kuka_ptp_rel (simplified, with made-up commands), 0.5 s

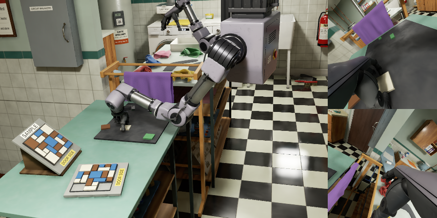R joints 65 23 87 23 -115 -1, 611 -426 402, 0 0 -100, 100 0 0, 96, tips 15 -12 123, 26 105 124, 5 106 125, -16 106 122, -40 102 103. L joints 31 -1 79 31 -90 -56, 591 174 9, 1 1 -100, -48 88 0, 28, tips 15 -17 109, 23 -75 110, 5 -43 74, -11 -40 66, -27 -38 60. Torso joints 789. Base. Camera -410 1460 783, 47 -79 -39, -87 -48 -7

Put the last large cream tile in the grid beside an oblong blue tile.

L: GRIP(10.8)
L: SET_thumb({thumb_x 0.7, thumb_y -9.0, thumb_z -2.1})
L: SET_index({index_x -0.4, index_y 7.3, index_z -2.4})
L: SET_middle({middle_x 0.0, middle_y -0.1, middle_z -5.3})
L: SET_ring({ring_x 0.0, ring_y -0.1, ring_z -4.5})
L: SET_little({little_x 0.2, little_y 0.1, little_z -4.5})
